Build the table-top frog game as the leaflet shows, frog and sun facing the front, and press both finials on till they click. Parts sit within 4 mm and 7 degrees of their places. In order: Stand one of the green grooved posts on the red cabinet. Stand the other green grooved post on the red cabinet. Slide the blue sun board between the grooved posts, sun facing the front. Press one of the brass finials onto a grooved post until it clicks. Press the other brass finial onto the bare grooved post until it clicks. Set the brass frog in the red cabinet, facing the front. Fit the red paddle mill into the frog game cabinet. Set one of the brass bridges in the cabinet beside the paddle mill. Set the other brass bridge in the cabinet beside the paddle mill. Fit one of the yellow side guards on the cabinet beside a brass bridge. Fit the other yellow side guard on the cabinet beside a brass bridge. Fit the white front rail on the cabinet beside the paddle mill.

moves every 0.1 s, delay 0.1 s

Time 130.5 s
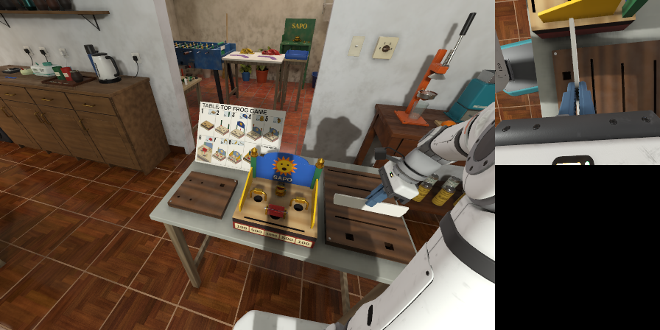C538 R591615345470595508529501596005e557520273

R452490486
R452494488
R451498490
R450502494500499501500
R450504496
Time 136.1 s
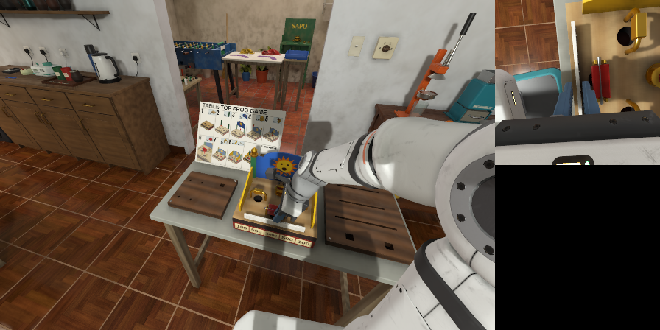C539 R525628343469595508528501596015e544517263

R505451492500500500540
R504450492499500500540
R503453492499500500540
R502463493500500500540
R501475495500500500540
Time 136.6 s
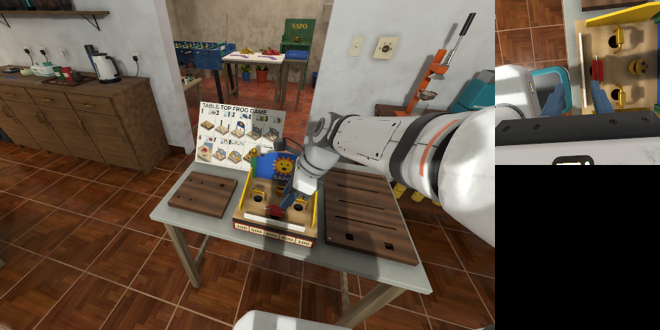C538 R528602339470595508528501596044e543518246

R500488498500500500540
R500497500499500500540
R500500500499500500534
hold
hold
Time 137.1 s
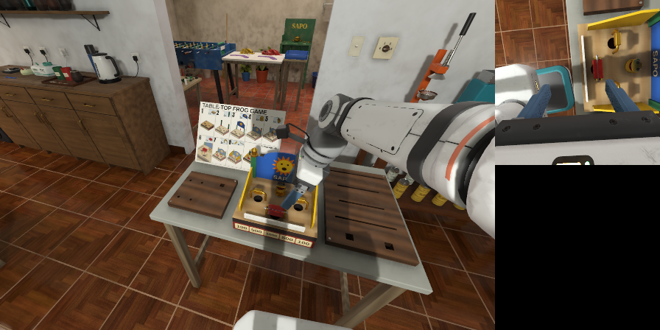C538 R528595338470595508528501596089e543518242

hold
hold
hold
hold
hold
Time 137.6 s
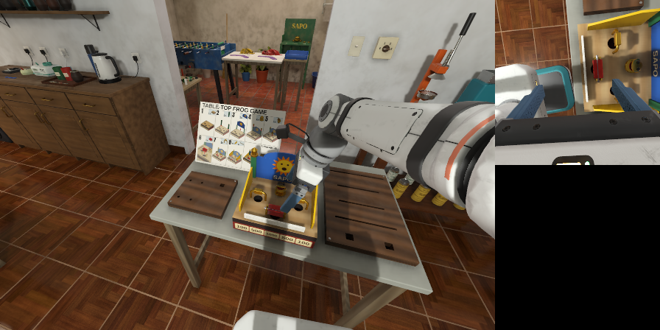C538 R528595338470595508528501596105e543518242

hold
hold
hold
hold
hold
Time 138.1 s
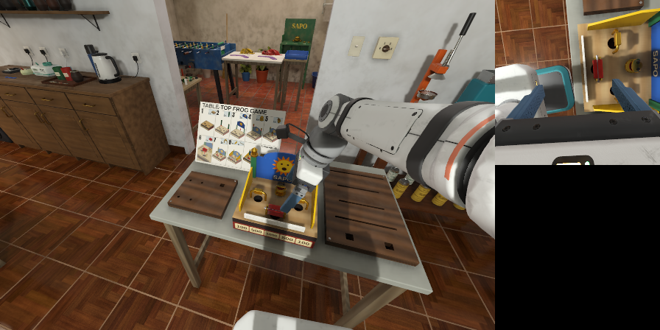C538 R528596338470595508528501596105e543518242

done
